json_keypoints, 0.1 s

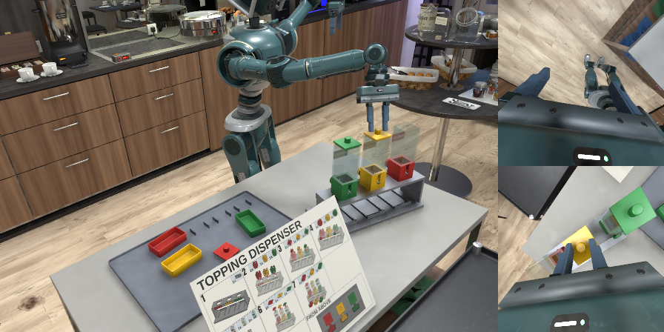R 628 -472 316, 17 -34 -92, -89 -45 0, 30. L 300 291 430, 0 0 -100, 0 -100 0, 110. Base. Camera 762 -1593 831, -39 77 -50, 91 42 -6
{"right": {"points": [607.4, -431.8, 427.1, 650.3, -461.2, 316.1, 605.9, -483.7, 316.1]}, "left": {"points": [300.4, 291.5, 550.1, 300.5, 226.4, 430.1, 300.3, 356.4, 430.1]}, "base": [0.0, 0.0, 0.000]}

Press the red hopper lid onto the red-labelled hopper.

{"right": {"points": [605.6, -434.4, 449.1, 648.2, -464.2, 338.1, 603.6, -486.3, 338.1]}, "left": {"points": [300.4, 291.3, 550.1, 300.5, 226.3, 430.1, 300.3, 356.3, 430.1]}, "base": [0.0, -0.2, 0.000]}
